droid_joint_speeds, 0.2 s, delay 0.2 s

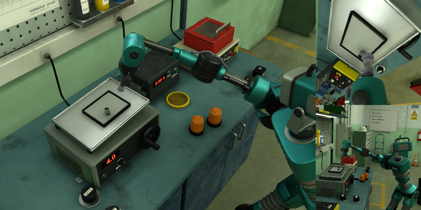R joints 137 22 -82 24 -100 97 88, 637 -253 284, 30 -5 -95, -95 -5 -30, 40. Torso joints 396. Camera 575 648 1034, -6 -73 -68, -100 8 0

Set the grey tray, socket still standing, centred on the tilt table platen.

[0.03, 0.00, 0.00, -0.02, -0.01, 0.01, -0.02, 0.00, 0.000]
